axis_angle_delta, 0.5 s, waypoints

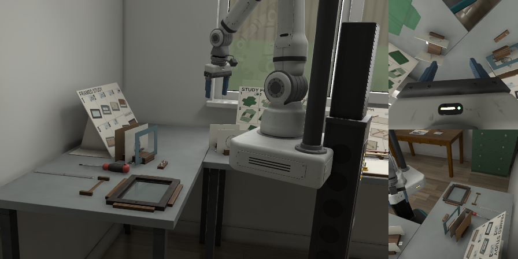R 377 -111 276, 9 -12 -99, 33 94 -8, 81. Base. Camera -291 1182 450, 50 -84 -22, -85 -52 5

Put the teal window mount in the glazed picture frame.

position: 6.7 9.3 -3.7; rotation: 0.19 -0.45 -0.87 24.9; gripper: 5.9
base: 0.0 0.0 0.0
